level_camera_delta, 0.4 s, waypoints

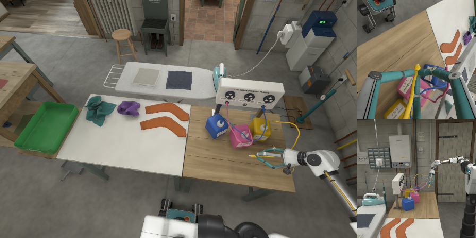R 432 892 322, -53 78 34, -20 -51 84, 6, tips 0 -11 199, 9 5 198, -5 4 199. Base. Camera 1151, -1 85 53, 100 1 0

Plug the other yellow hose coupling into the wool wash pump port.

R524437581510551474494t500503499i498499499m503497498 B500500500
